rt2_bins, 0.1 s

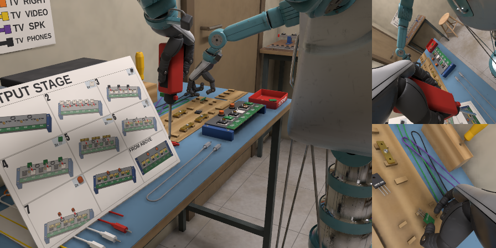R 617 -170 25, -23 -12 -96, 86 45 -26, 14, tips 18 27 106, 18 68 108, 6 44 74. L 327 303 248, 17 3 -99, -18 98 0, 35, tips 2 -14 123, 22 -61 125, 3 -66 126. Base. Camera -214 893 453, 61 -70 -37, -76 -65 -1

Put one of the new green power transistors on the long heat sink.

0 128 128 127 130 130 128 219 128 128 128 128 128 128 128 128 128 128 128 128 128 128 128 202 129 128 128 128 128 128 128 128 128 128 128 128
